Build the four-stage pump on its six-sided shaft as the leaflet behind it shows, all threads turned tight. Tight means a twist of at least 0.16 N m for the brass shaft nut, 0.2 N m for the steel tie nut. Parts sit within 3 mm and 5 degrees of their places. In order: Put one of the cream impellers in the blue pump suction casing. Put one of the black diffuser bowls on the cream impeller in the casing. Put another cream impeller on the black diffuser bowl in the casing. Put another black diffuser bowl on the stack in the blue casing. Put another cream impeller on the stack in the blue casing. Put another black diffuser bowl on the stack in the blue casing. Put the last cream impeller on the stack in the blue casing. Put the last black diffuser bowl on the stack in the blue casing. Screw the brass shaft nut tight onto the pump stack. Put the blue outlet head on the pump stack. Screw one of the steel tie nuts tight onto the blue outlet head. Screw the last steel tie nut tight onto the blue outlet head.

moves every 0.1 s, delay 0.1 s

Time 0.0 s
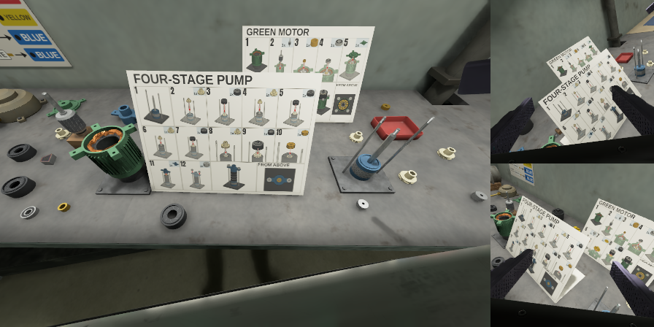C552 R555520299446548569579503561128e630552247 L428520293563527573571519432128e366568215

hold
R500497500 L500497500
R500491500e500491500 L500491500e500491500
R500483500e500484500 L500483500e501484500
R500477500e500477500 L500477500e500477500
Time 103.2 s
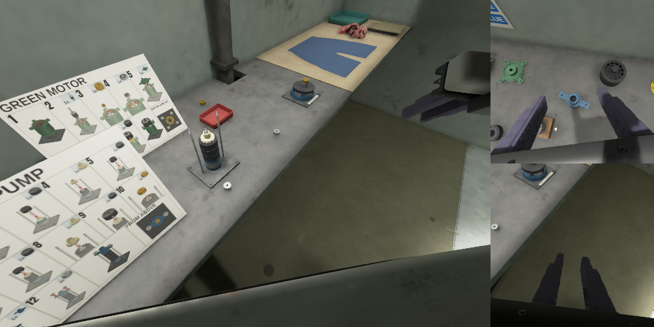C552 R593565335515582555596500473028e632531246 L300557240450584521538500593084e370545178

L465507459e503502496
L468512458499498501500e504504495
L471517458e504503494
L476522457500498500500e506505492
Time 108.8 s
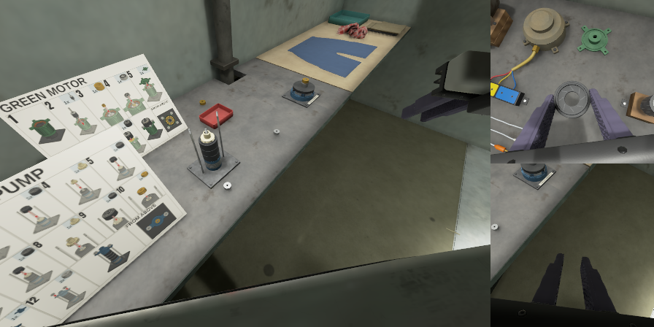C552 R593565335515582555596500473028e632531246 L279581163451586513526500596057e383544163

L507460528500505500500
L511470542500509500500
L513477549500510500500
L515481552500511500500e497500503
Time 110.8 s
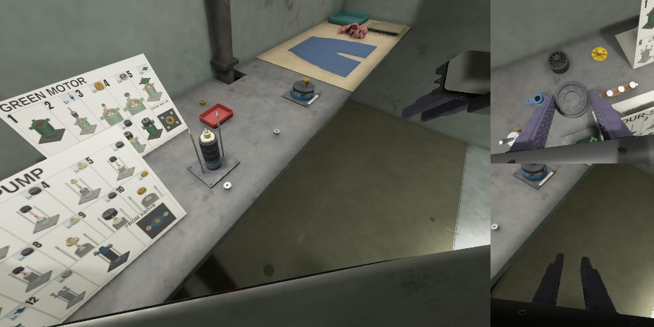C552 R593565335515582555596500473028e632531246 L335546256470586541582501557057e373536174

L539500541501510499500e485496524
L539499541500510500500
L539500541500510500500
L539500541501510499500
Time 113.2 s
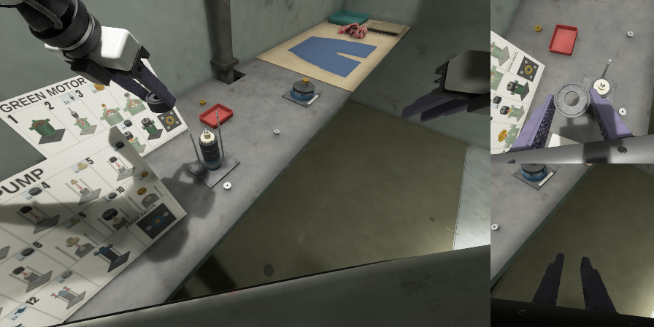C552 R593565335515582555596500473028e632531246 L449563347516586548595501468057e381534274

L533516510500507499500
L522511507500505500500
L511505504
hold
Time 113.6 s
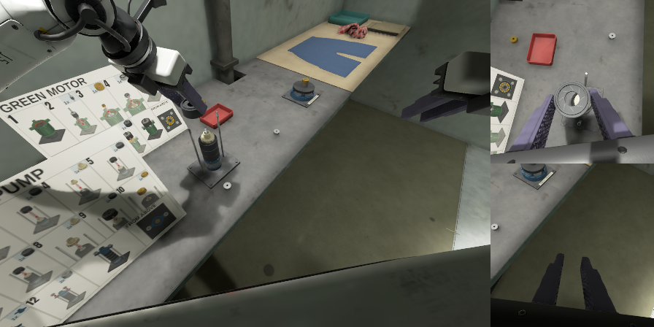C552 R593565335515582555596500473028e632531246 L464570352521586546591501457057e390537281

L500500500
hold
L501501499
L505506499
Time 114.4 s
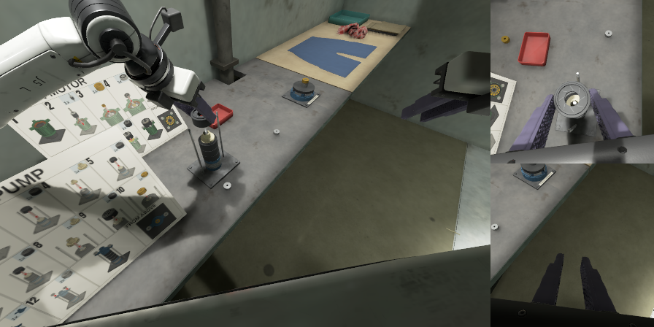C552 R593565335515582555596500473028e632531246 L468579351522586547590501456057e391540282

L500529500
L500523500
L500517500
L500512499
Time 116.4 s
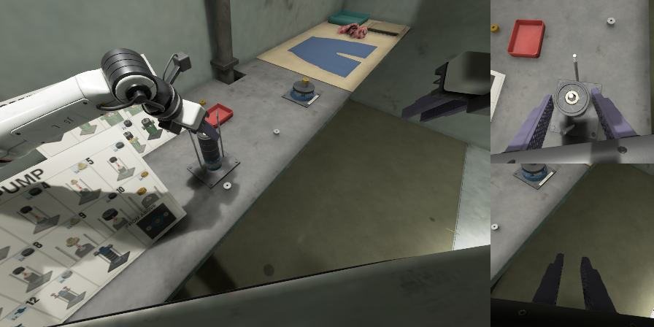C552 R593565335515582555596500473028e632531246 L468592350522586547590500457063e389548280

L486468478500498500500
L478468475501492500500
L472473474502485500500
L467476473502482500500
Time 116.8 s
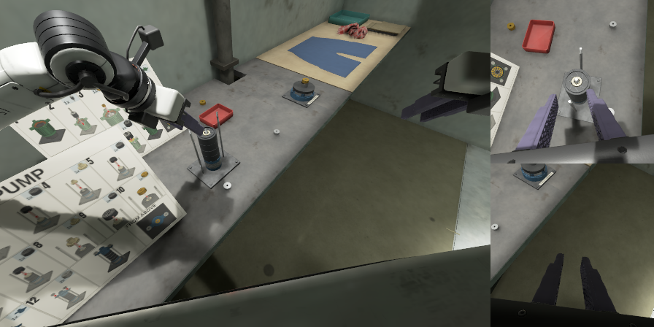C552 R593565335515582555596500474028e632531246 L459578340519585550593501464048e383543275

L465477472502482500500
L466480472501483499500
L468482475501484499500
L475486481501487500500
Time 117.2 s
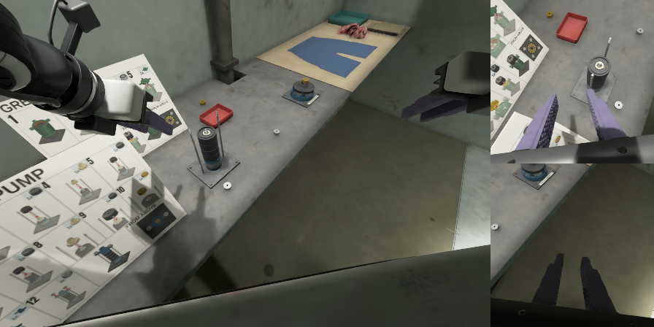C552 R593565335515582555596500474028e632531246 L446569330507583556599500487048e375538267

L483490487501491500500
L491495493500495500500
hold
hold
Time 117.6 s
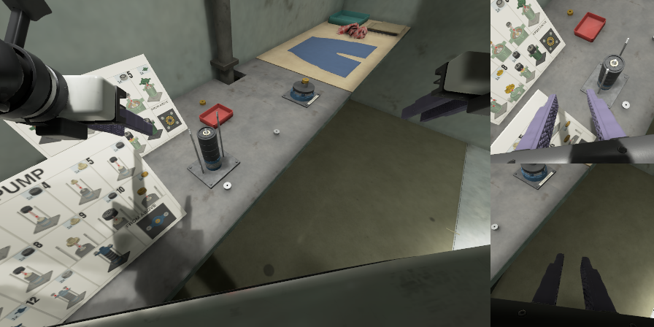C552 R593565335515582555596500473028e632531246 L438565324500582558600500501048e371536262

hold
B500500498
B500500491
B500500480
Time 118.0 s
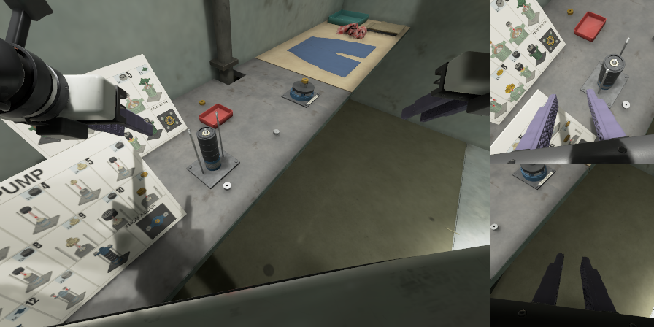C552 R593565335515582555596500473028e632531246 L438565324499582557600500501048e371536262

L501500500 B500500469
R501500499 B500500459
R501500499 L501500500 B500500450
B500500442
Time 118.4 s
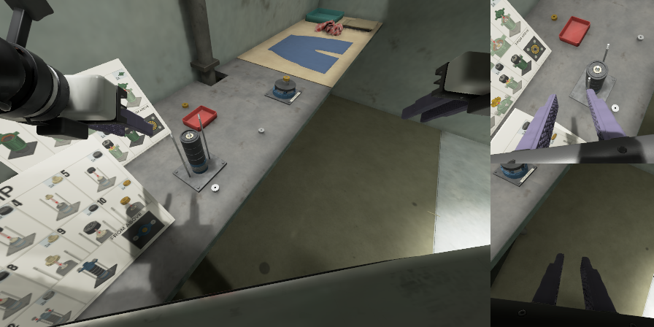C552 R593565335515582555596500473028e632531246 L438565324500582557600500501048e372536262

R501500500 B500500435
L501499501 B500500430
B500500426
B500500423
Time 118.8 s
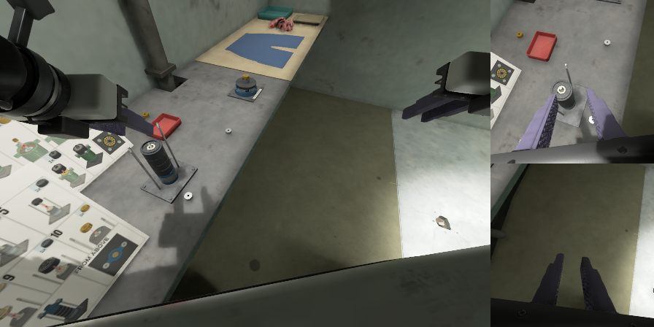C552 R593565335515582555596500474028e631531249 L439565324499582557600500501048e371536259

R501500499 B500500421
B500500422
B500500424
B500500428
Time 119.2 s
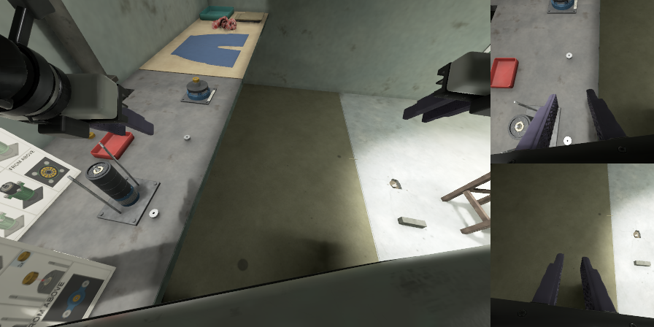C552 R593565335515582555596500474028e631531249 L439565324499582557600500501048e371535259

R499500500 B500500432
B500500438
B500500446
R500500501 B500500454
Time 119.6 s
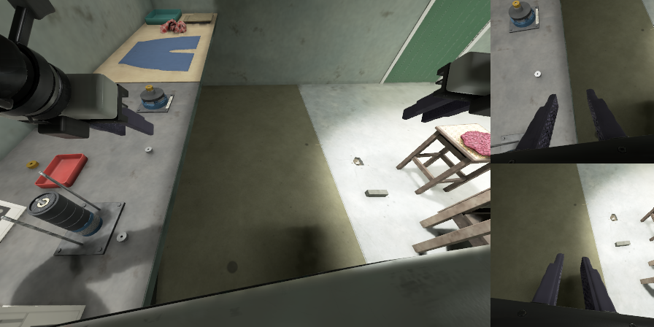C552 R593565335515582555596501474028e632531245 L439565324499582557600500501048e372535263

R499500501 L499500499 B500500463
B500500473
B500500484
R499500501 L499501500 B501500494
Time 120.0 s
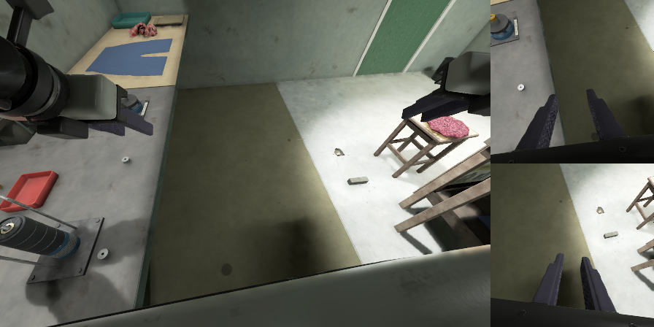C552 R593565335515582555596501474028e632531246 L438565324499582557600500501048e371535262

B507500500
B518500501
B530500500
B541500500
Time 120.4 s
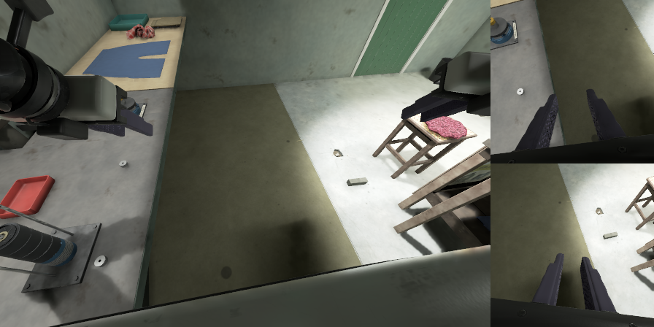C552 R593565335515582556596500474028e632531245 L438565324499582558600500501048e372536261

B550500500
B557500500
B561500500
B564500500
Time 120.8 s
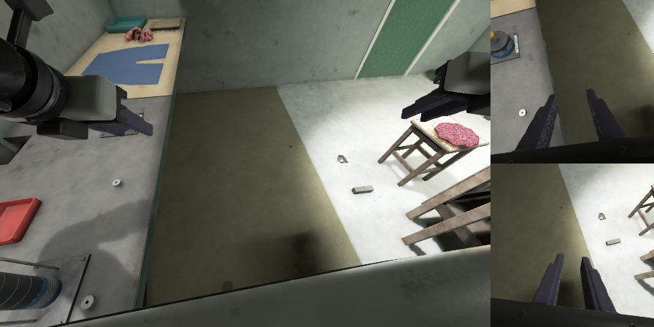C552 R593565335515582555596500474028e633531242 L438565324499582557600500501048e372536259

L500500500 B564500500
B562500500
B557500500
B550500500
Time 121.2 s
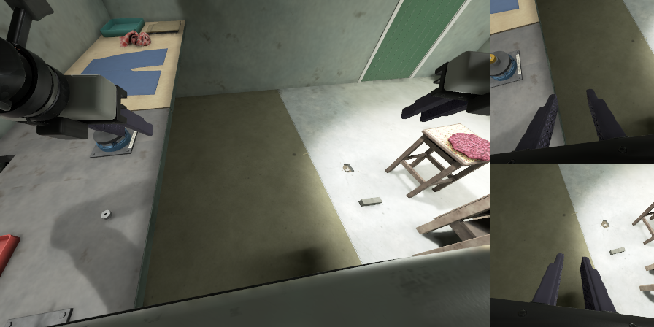C552 R593565335515582555596500473028e633531242 L438565324499582557600500501048e372536259

B542500500
B533500500
B522500500
B509500500
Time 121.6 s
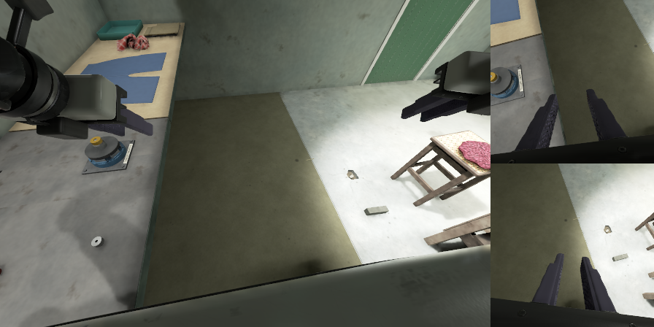C553 R593565335515582555596500473028e632531244 L438565324499582557600500501048e372536261

hold
hold
hold
hold
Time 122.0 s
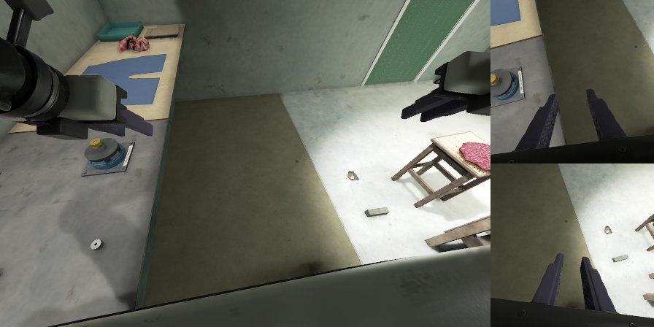C552 R593565335515582555596500473028e632531246 L438565324499582557600500501048e372536263

hold
hold
L492503496499498499500
L482507491498496499500
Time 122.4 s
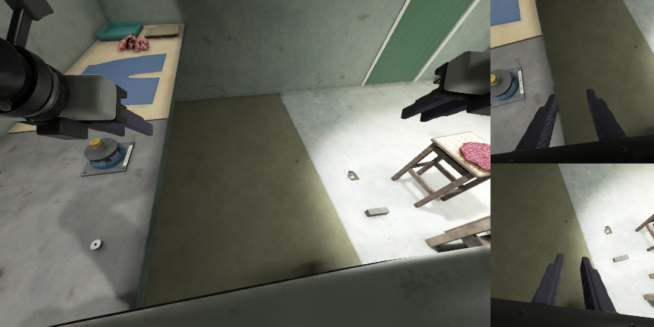C552 R593565335515582555596500473028e632531246 L438565324499582557600500501048e372536262

L470512485497494498500
L462515481496492497500
L456517478495491497500
L454518477494490497500
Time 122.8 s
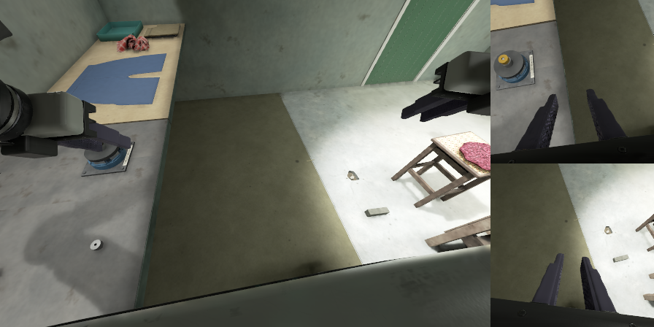C552 R593565335515582555596500474028e632531246 L424570317497585553599496512048e365538250

L453518477495490497500
L453518477495490497500
L453518476494490497500
L453518477494490497500
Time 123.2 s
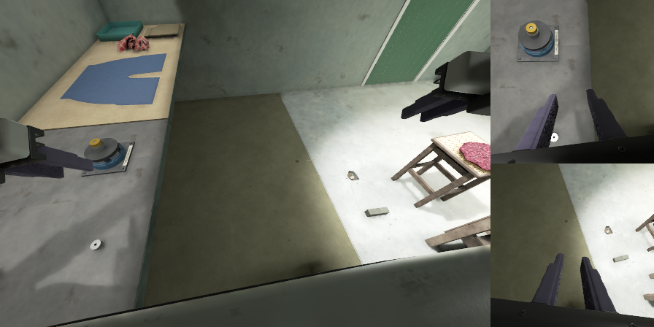C552 R593565335515582555596500474028e632531246 L403579307494589545596493527048e359537225

L453518477495490497500
L453518476495490497500
L453518476494490497500
L453518476494490497500e507493472
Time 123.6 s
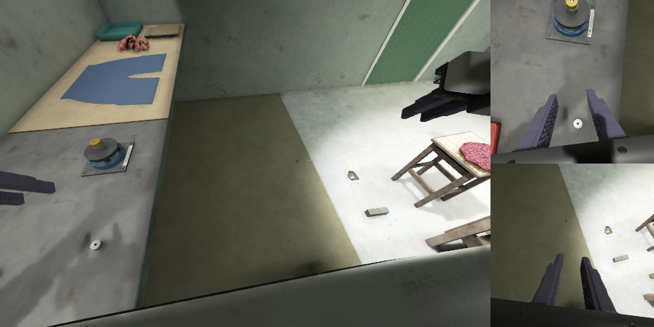C552 R593565335515582555596500474028e632531246 L382587297492593536591491542048e360532204

L454518476495490497500
L454517477495490498500
L454518476495490498500
L453518476495490497500
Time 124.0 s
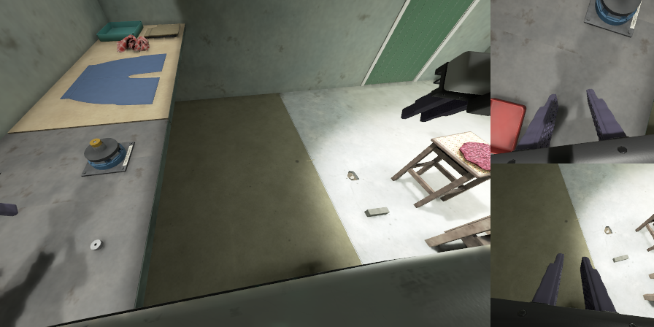C552 R593565335515582555596500474028e632531246 L362595287492596527583491555048e363528194

L453517476495490497500
L454517476494490497500
L454518477494490498500e498504504
L454518477495490498500
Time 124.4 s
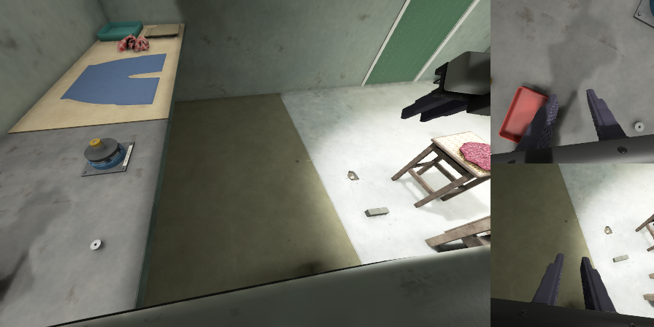C552 R593565335515582555596500474028e632531246 L343601278493598520574492567048e364526191

L454517477495490497500
L454518476494490497500
L454518477494490498500
L455517477495490498500
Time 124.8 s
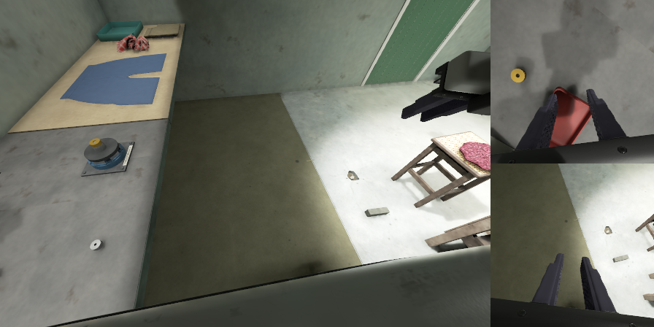C552 R593565335515582555596500474028e632531246 L320610266497600509561495579048e362529196

L457516478495490498500
L460515480495491498500
L469512485496493499500
L478508490497496500500
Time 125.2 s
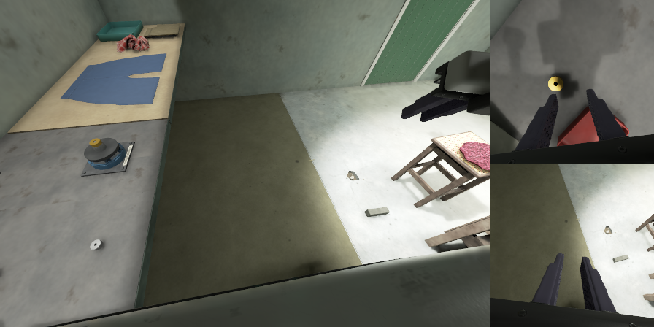C552 R593565335515582555596500474028e632531246 L302617257500600502549498587048e359534207

L489504494498498501500
hold
L499500500
hold
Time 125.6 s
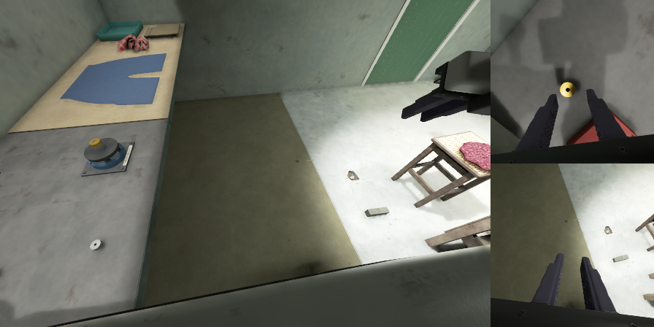C552 R593565335515582555596500473028e632531246 L298619255500600500547500588048e359537213

hold
L498507499
L497515497
L497522497
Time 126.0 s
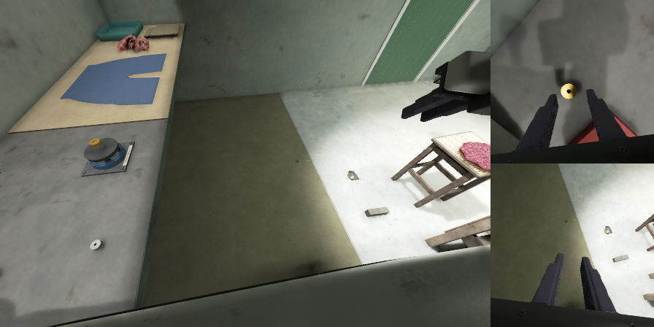C552 R593565335515582555596500473028e632531246 L297621255500600500547500588048e358537213

L496524498
L498520499
L499514500
L499507500
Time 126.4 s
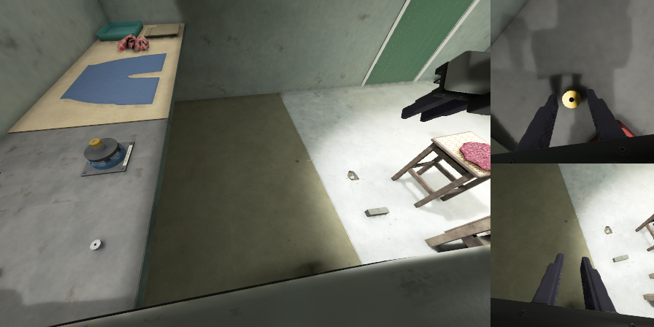C552 R593565335515582555596500474028e632531246 L297630254500600500547500588048e359541217

hold
hold
L500499500501500500460
L500500500501500500460
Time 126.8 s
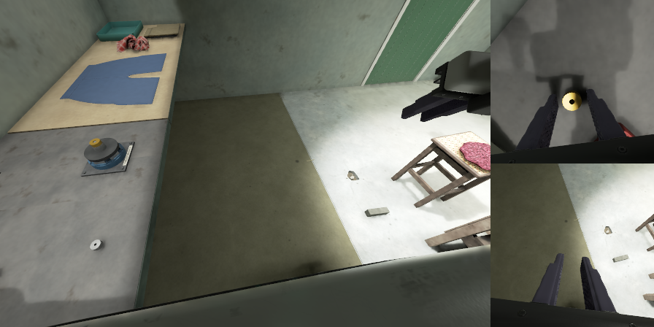C552 R593565335515582555596500473028e632531246 L296631254500600500547500588048e359542218

L500500500500500500460
hold
L501500501500500500460
hold
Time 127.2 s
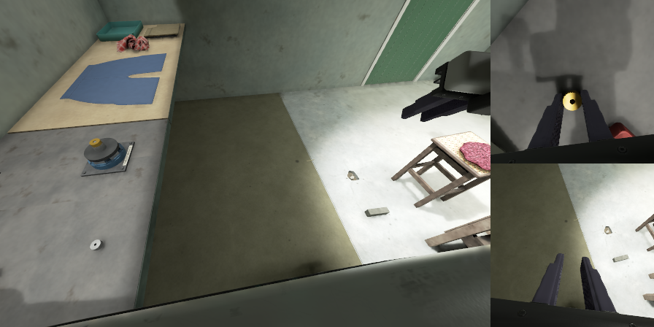C552 R593565335515582555596500473028e632531246 L296631254500600500547500588029e359541217

L500500500
hold
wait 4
L501491500
L503480501
